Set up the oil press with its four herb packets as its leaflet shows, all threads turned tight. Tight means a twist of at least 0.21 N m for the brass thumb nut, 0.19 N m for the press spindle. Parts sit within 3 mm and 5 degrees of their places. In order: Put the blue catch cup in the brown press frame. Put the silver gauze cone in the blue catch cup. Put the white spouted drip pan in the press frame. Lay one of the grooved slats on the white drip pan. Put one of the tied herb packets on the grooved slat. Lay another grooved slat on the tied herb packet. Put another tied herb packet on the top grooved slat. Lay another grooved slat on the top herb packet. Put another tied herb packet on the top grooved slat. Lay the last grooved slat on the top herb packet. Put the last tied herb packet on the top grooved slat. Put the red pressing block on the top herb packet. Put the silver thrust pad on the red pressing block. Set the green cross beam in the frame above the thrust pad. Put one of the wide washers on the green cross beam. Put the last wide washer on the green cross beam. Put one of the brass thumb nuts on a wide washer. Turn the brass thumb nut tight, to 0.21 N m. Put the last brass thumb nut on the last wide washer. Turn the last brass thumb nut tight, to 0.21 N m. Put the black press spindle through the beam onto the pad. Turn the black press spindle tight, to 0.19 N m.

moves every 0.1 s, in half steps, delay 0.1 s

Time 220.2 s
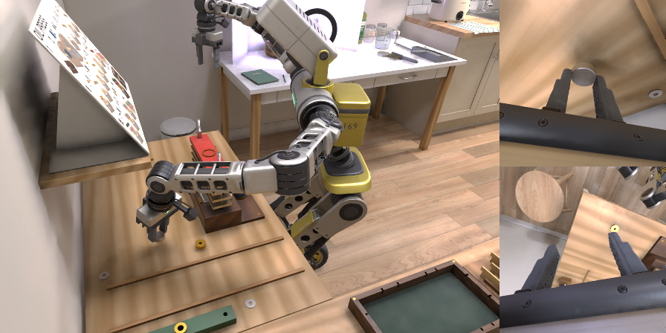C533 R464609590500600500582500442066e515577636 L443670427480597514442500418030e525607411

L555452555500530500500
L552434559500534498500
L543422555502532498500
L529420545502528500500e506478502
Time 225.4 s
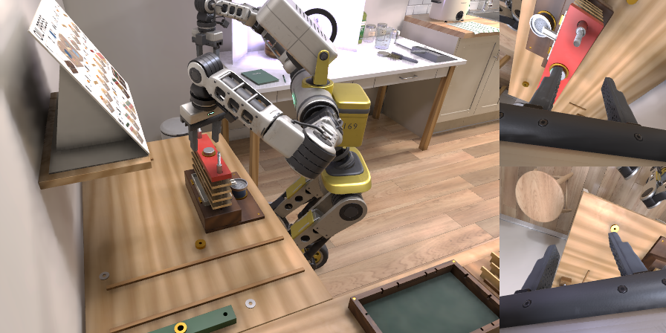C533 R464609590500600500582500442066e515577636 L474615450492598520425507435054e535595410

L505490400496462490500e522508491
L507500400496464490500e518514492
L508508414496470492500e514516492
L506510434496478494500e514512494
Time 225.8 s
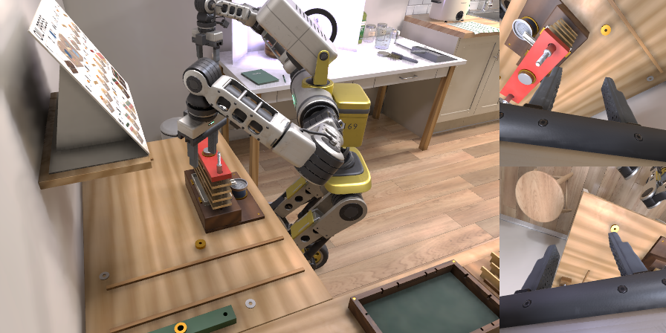C533 R464609590500600500582500442066e515578636 L476614430494599516444510417054e539598408

L505510452498484496500e512506496
L503512460498486498500e512504496
L503520446496480496500e512508496
L500532426496474494500e512512496
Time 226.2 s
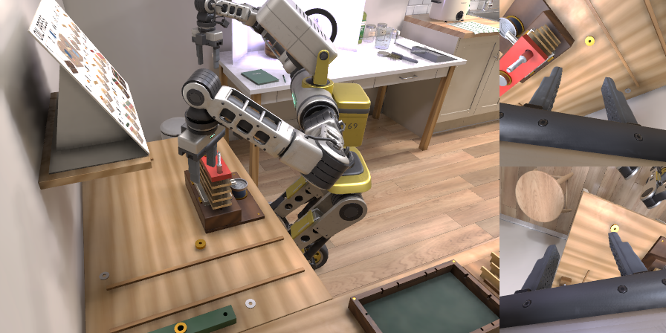C533 R464609590500600500582500442066e515577636 L477617419495599513456510411054e542599407

L498544414496468494500
L496552410496466494500
L492558410496464494500
L488562414494466496500
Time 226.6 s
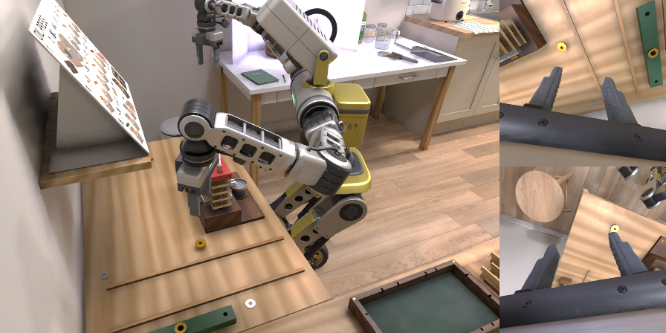C533 R464609590500600500582500443066e515578636 L476628400497599510480509402054e542603406

L486562424494468496500
L486556434496472496500
L489542452496478498500
L491530466496484498500
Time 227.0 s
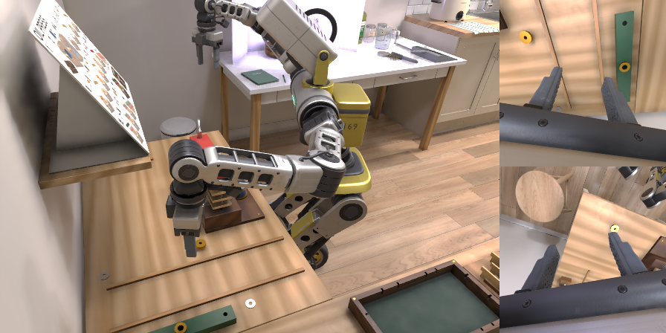C533 R464609589500600500582500442066e515578636 L473640386498600507501507400054e540604406

L491530468496486498500
L489540458496482498500
L487556444496474498500
L482566434496470498500
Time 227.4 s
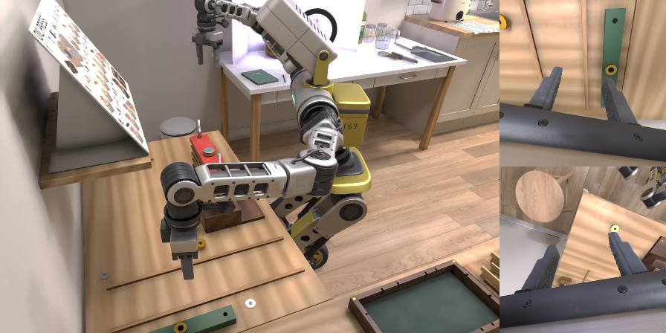C533 R464609590500600500582500442066e515578636 L471649377499600504516504401054e535604408

L482572432496470498500
L484570438494472498500
L489558456496480500500
L491540474498488502500
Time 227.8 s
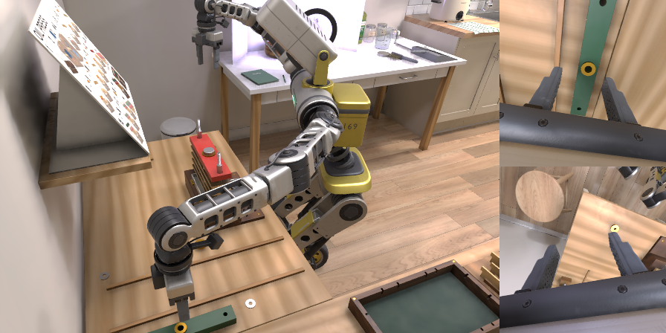C533 R464609589500600500582500442066e515578636 L468663364500600501535501406054e522608412

L496520488
L498506496498500500500
hold
hold
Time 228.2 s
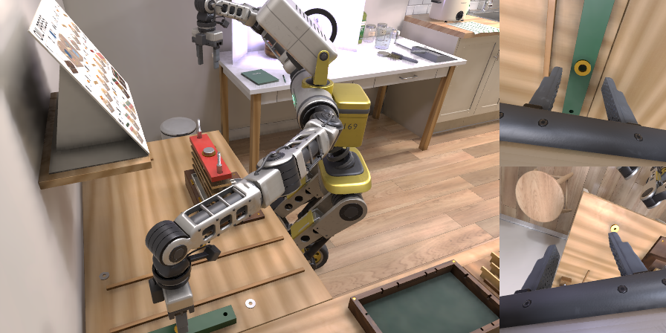C533 R464609590500600500582500442066e515578636 L468666363500600500537500407054e519610413

L500518500
L500540500
L500554500
L498554500
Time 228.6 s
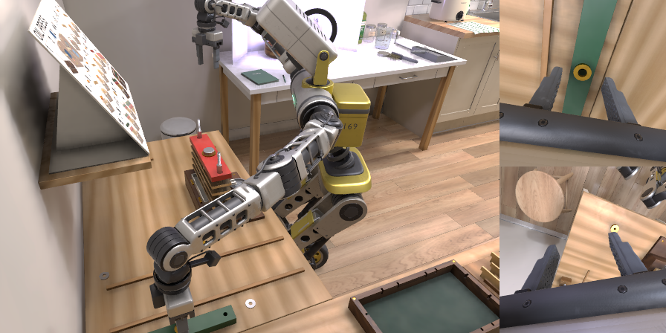C533 R464609590500600500582500442066e515578636 L468671363500600500537500407054e519612413

L500542500
L498528500
L500514500
hold
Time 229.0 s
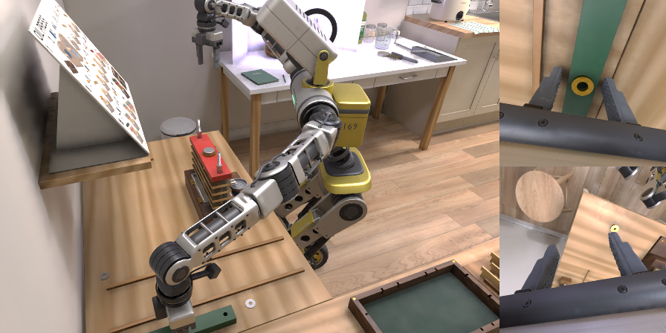C533 R464609590500600500582500442066e515578636 L468680363500600500537500407054e518616413

L500500500
hold
L500500500500500500472
hold
hold
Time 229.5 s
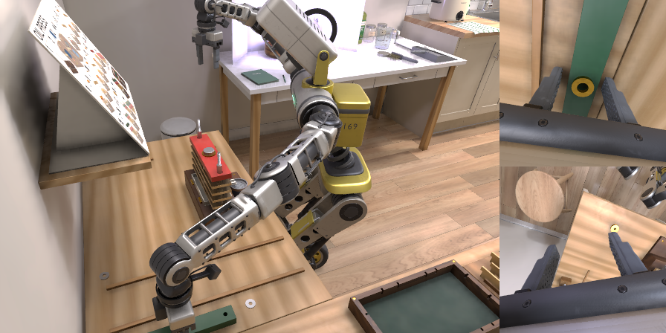C533 R464609590500600500582500442066e515578636 L467680363500600500537500407043e518616413

hold
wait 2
L502480502
L502458506500502500500
L504432516500506500500
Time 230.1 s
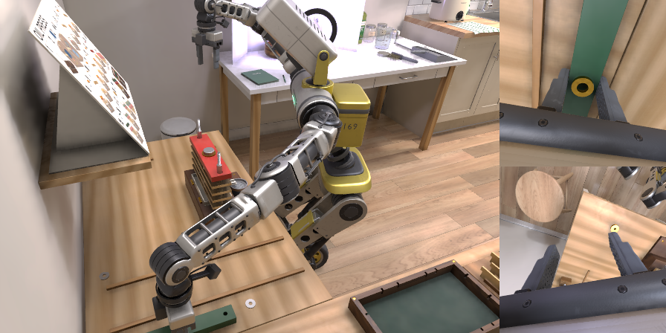C533 R464609589500600500582500442066e515578636 L468679363500600500537500407036e519615413

L509412530500508500500
L513404544500512500500e561474474
L517408554500516500500e557488476
L518412558500518500500e552492485
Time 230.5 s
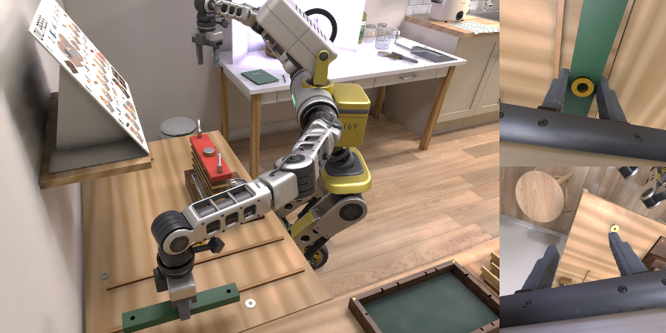C533 R464609589500600500582500443066e515577636 L470660370500600500529500404036e533608408

L518420560502518500500
L515436552502516500500
L513452542500512500500
L511464534500510500500
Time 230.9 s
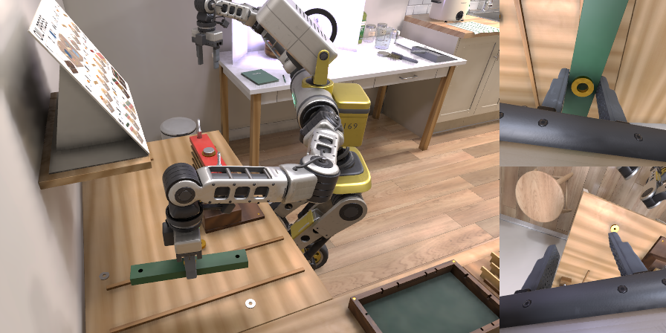C533 R464609590500600500582500442066e515577636 L474645381500600500518500402036e540608406

L507464532502510500500
L511454544502514500500
L514440560500520500500
L514438564500524500500e508484502
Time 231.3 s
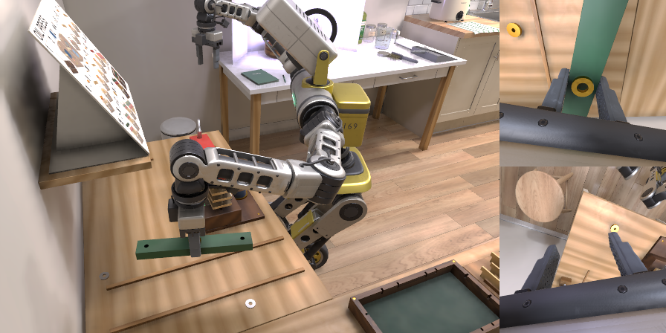C533 R464609589500600500582500442066e515577636 L475638388500600500510500401036e541607406

L510442562500526500500e504470504
L508444564500528500500e510454508
L508442576500534498500e506444512
L504444580500540500500e500448514
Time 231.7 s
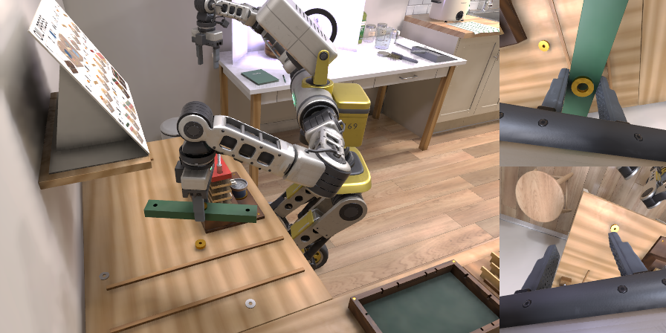C533 R464609589500600500582500442066e515577636 L478624404500600500488500401036e543599407

L498454574502542500500
L496468560502536500500
L493478544500528500500
L493482540500526500500
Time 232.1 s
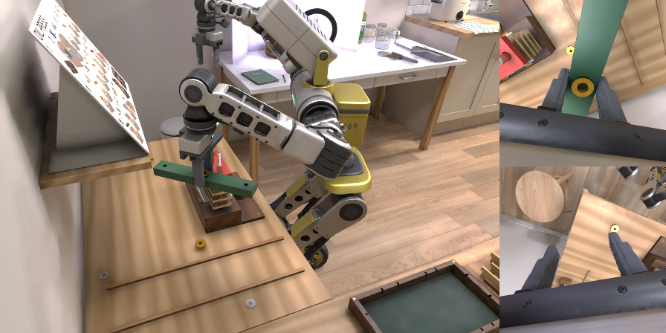C533 R464609589500600500582500442066e515578636 L478616419500600500460500408036e541592409

L491480556500534500500
L490478576500542500500
L488474592500546500500
L491476598500546500500
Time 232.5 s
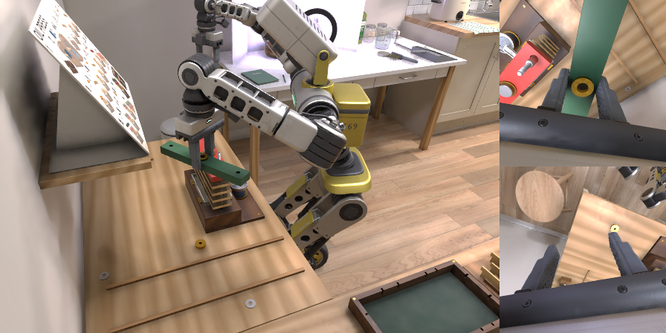C533 R464609589500600500582500442066e515577636 L476612430500600500441500420036e538588412

L495482594502540500500
L498486582502532500500
L500490558500520500500
L499494544500514500500
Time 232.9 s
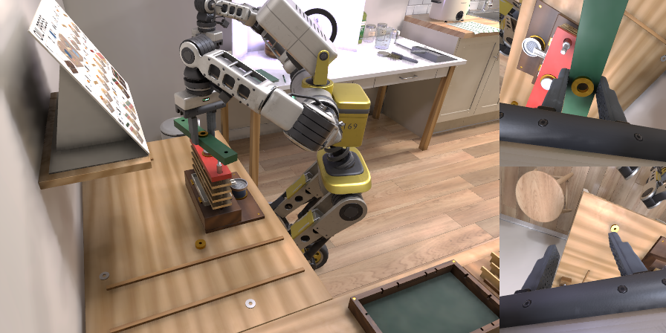C533 R464609590500600500582500442066e515577636 L474608451500600500418500443036e532580418

L499496546502514500500
L500498560502520500500
L500506578500524502500
L502518578500524500500e477478527
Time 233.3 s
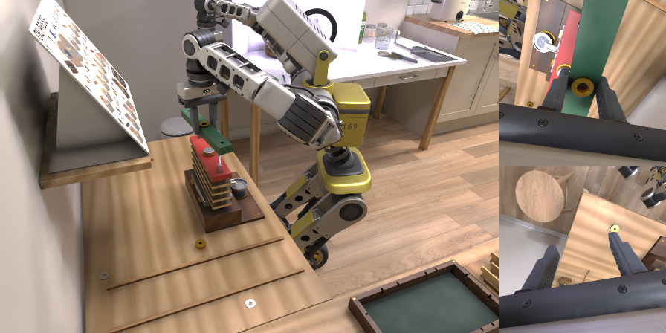C533 R464609589500600500582500442066e515577636 L474608463500600500411500454036e527577422

L501524552500516500500
L501524524
L500514506
L500502500500500500500
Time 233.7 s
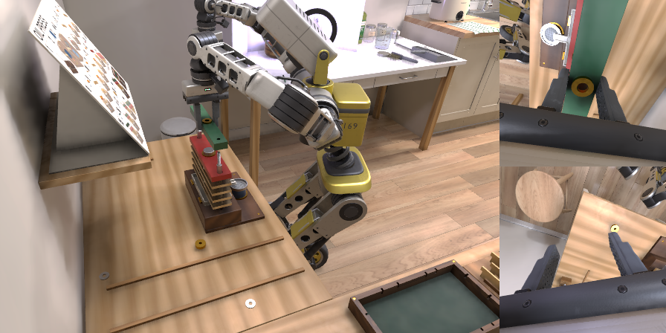C533 R464609589500600500582500442066e515577636 L474614472500600500407500463036e525576424

hold
hold
L500504500500502500500
L500510502
hold
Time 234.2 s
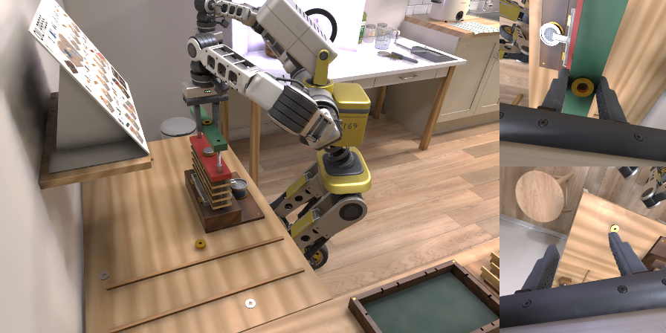C533 R464609590500600500582500442066e515577636 L474615472500600500407500464036e525577424

hold
hold
L502500500
L502504500
L502508500
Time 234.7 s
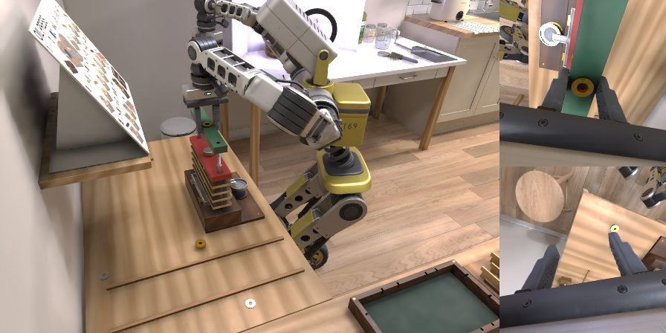C533 R464609590500600500582500442066e515577636 L474616473500600500407500464036e525577424

L500508500
L500508500
L500508500
L500510500
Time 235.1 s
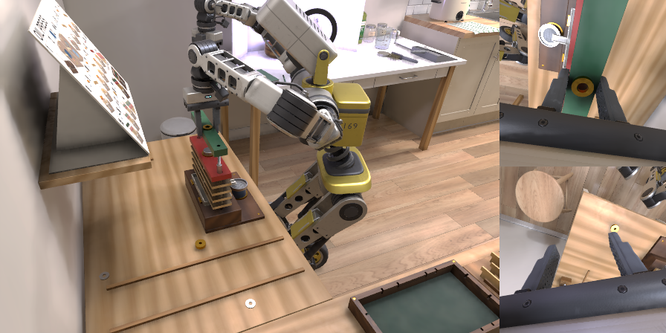C533 R464609590500600500582500442066e515577636 L475618473500600500407500464036e525578423

L500510500
L500508500
L502508500
L502508500
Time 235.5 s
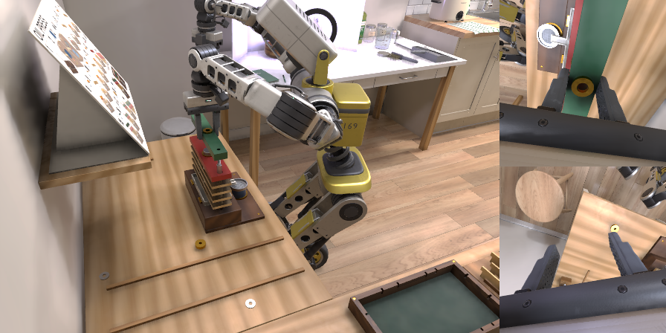C533 R464609589500600500582500442066e515577636 L474621472500600500407500464036e524579422

L500510500
L500510500
L500508500
L500508500
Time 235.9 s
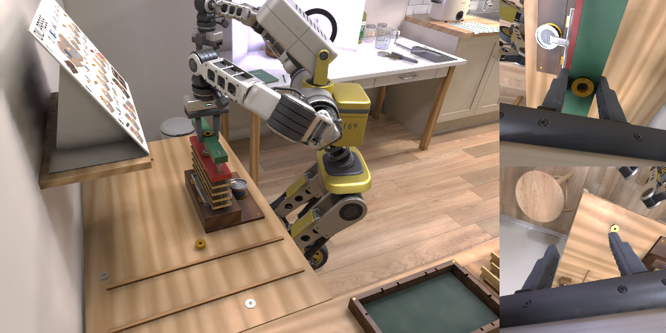C533 R464609590500600500582500442066e515577636 L475623472500600500407500464036e524580422

L500508500
L500508500
L500508500
hold
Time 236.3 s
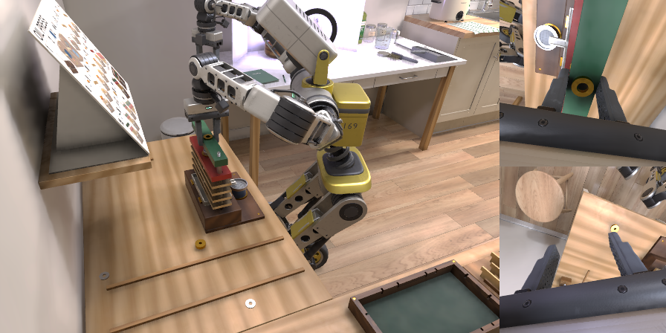C533 R464609590500600500582500442066e515577636 L474626472500600500407500464036e524581421

hold
hold
L502500502500500500511
hold
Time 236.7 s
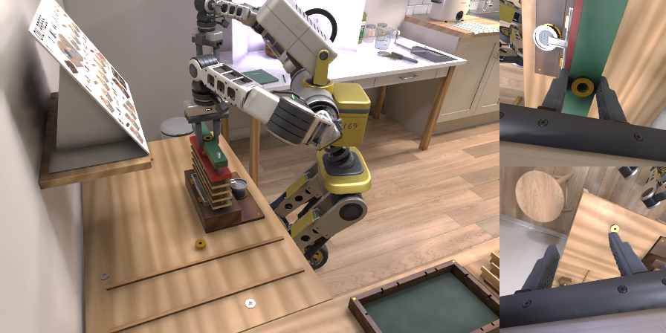C533 R464609590500600500582500442066e515577636 L474626472500600500407500464036e524581421

hold
hold
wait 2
L500482500e506490504
L500466498e506484508
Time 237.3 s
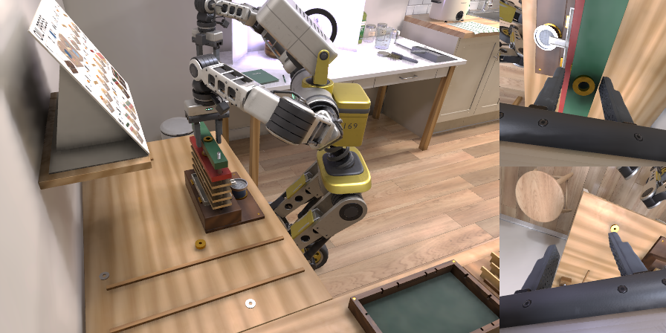C533 R464609590500600500582500442066e515577636 L475626473500600500407500464047e524580421

L498462498e506486506
L496466490500498502500
L489468466502492504500
L480472439502488508461
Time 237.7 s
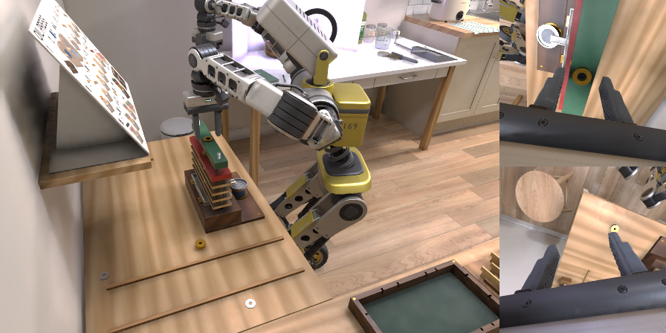C533 R464609590500600500582500442066e515577636 L474618471499600500407499462047e526579422

L476482427502486508500
L478492431500486508500
L483500446500488506500
L487504458500490506500e516510488
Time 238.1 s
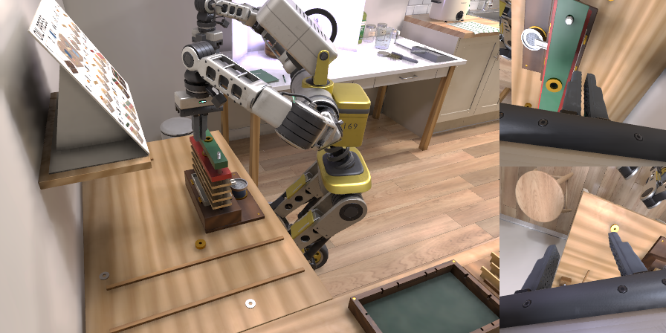C533 R464609589500600500582500443066e515577636 L470615458494600501411495454006e529583418

L485512446502484510500
L480522427506476516500
L482544416511464520500
L486560418513456524500
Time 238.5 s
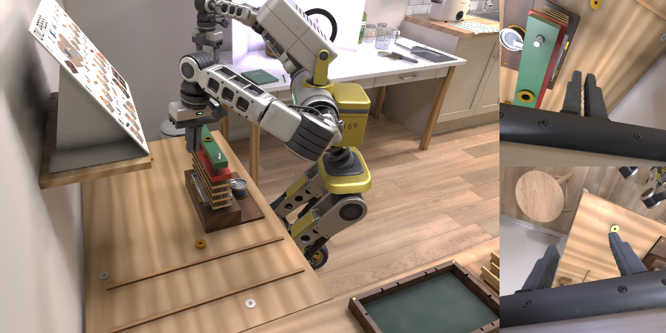C533 R464609590500600500582500442066e515577636 L466619443484599503420489440006e536592410

L492568432513456526500
L497566450515460524500
L499550468512470518500
L501536478510478512500
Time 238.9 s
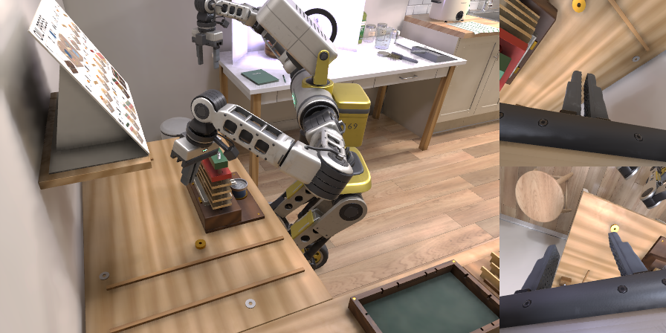C533 R464609589500600500582500442066e515577636 L464631431468594506442485420006e545607405

L499542478510476514500
L491556468514470518500
L475570457521466519500
L457574449523466519500
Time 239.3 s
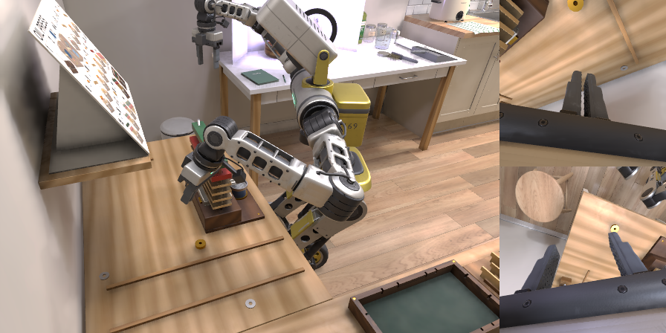C533 R464609590500600500582500442066e515577636 L463643424454589507464489407006e554622403

L437568448520472515500e502496498
L425554450514480512500e476466499
L425536460508488508500e456458501
L433522470e450462501
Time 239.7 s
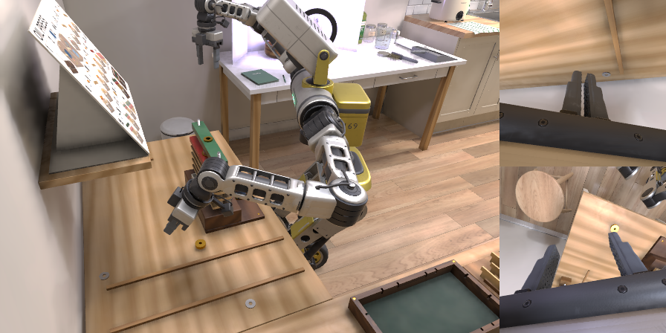C533 R464609589500600500582500443066e515577636 L451656414445583509482498402006e553620403

L447512479500498504500e456472503
L456508485500500502500e460480505
L445512479e444480511
L425520474500500500500
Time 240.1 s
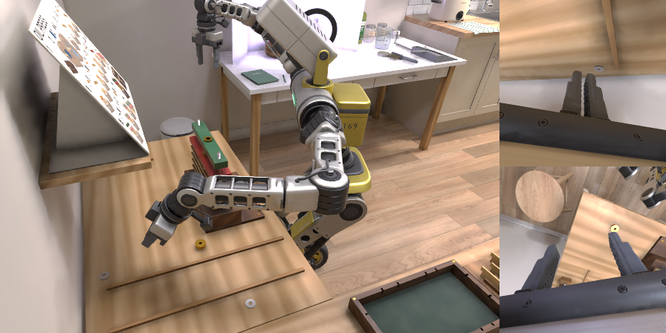C533 R464609589500600500582500443066e515577636 L438660408442581509484500401006e540612405

L413528470
L415534468500498502500
L439536476
L466534487
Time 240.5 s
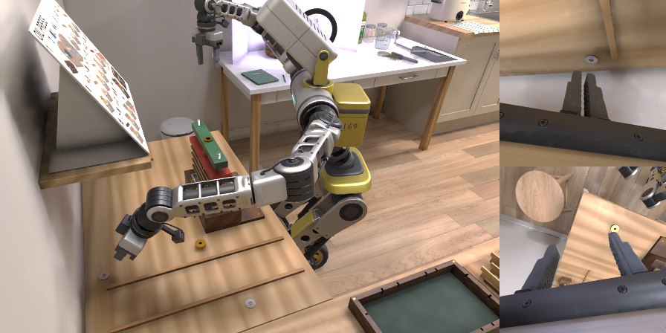C533 R464609590500600500582500442066e515578636 L421667401442581509485500401006e521611412

L486518494
L494506498
hold
hold
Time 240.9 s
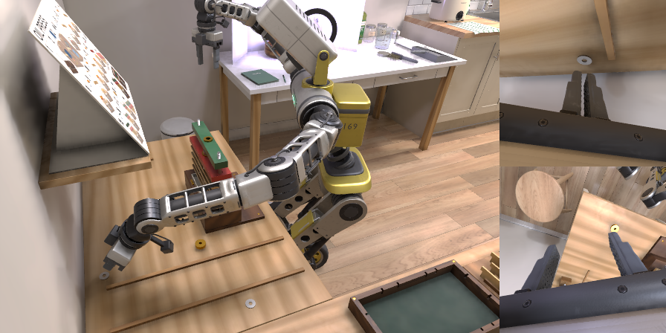C533 R464609590500600500582500442066e515578636 L418670400442581509485500401006e519613413

L492510502
L482520502
L474528503
L474530503
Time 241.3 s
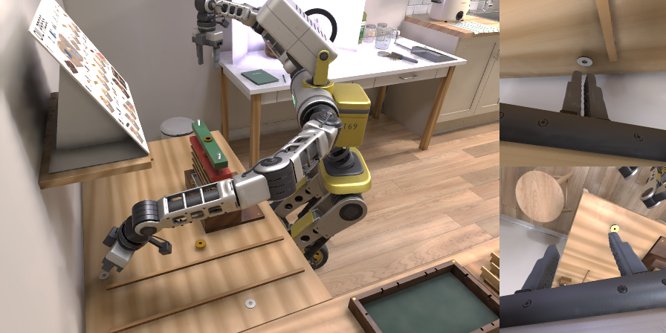C533 R464609590500600500582500442066e515578636 L415673401442581509485500401006e515615416

L484528502
L492522502
L498516500
L500514502
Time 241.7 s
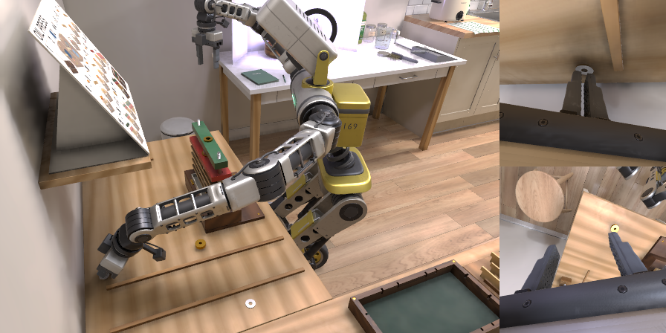C533 R464609590500600500582500442066e515578636 L413678401442581509485500401006e511617418

L510508504
L522508507
L530508509
L532508511
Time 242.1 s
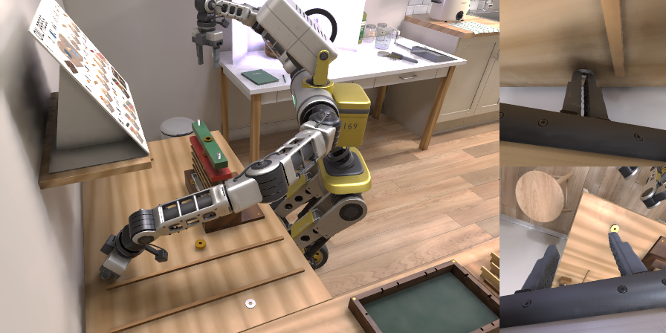C533 R464609590500600500582500442066e515578636 L415679402441580509486500401006e516616415

L532508511
L532508511
L532508511
L532508511
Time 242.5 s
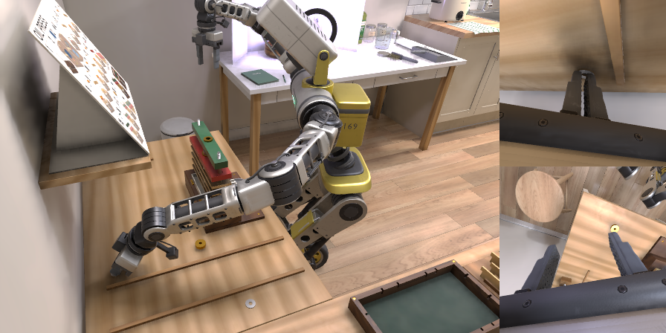C533 R464609590500600500582500442066e515578636 L421679405441580508486500401006e523615411

L532508511
L532508511
L532508511
L534508511
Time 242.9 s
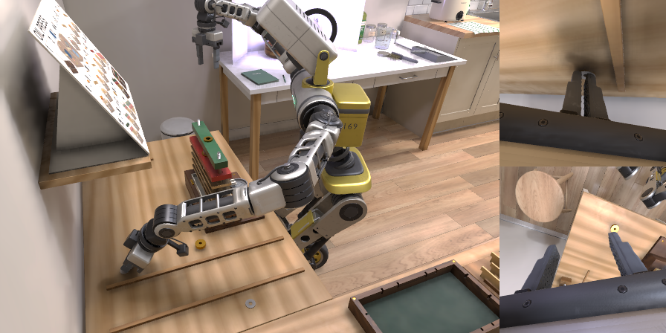C533 R464609590500600500582500442066e515578636 L427679407441580508485500401006e529614408

L532508511
L532508511
L530508511
L528508509
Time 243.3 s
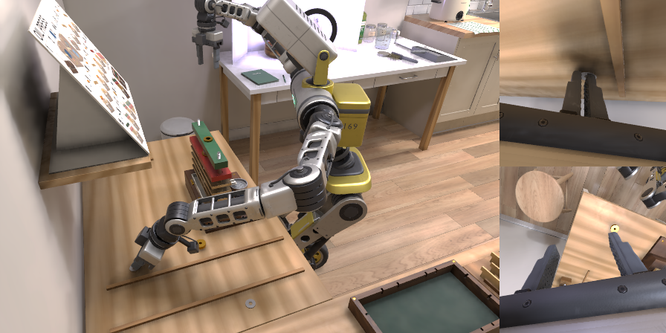C533 R464609590500600500582500442066e515578636 L433679409441581508485500401006e535615406

L518504508
L508502504
L504494500
L502486500
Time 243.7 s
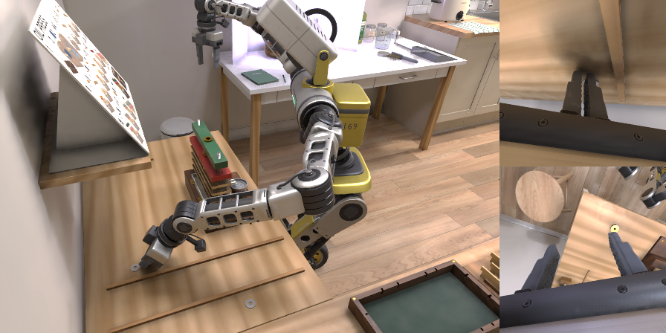C533 R464609590500600500582500442066e515578636 L436679410442581508485500401006e538615406

L500478500
L500480500
L500488500
hold
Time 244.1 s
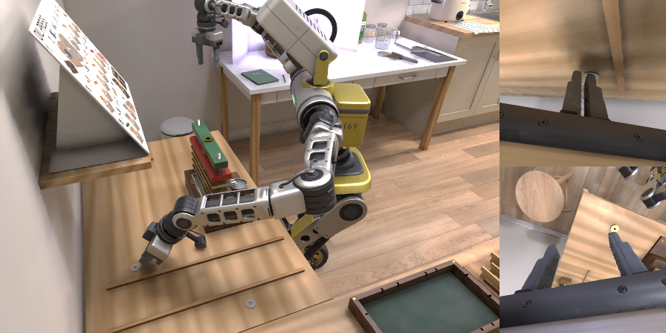C533 R464609590500600500582500442066e515578636 L436676410442581509485500401006e538615405

hold
L496502500500500492536
L494502500498500484500
L496504500495502476500
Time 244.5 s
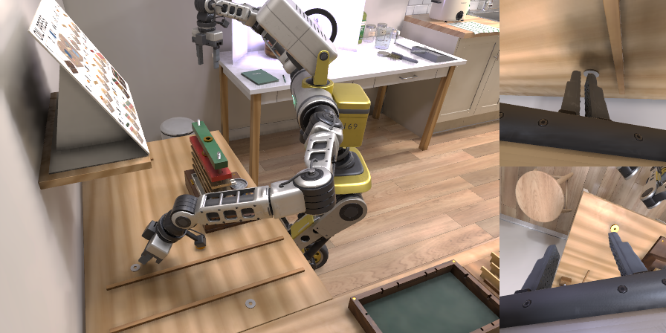C533 R464609589500600500582500442066e515578636 L436676410444582509485500401023e537615406

L500506500495500468500
L502506500493500458500
L504506498493500452500
L504504498493500456500
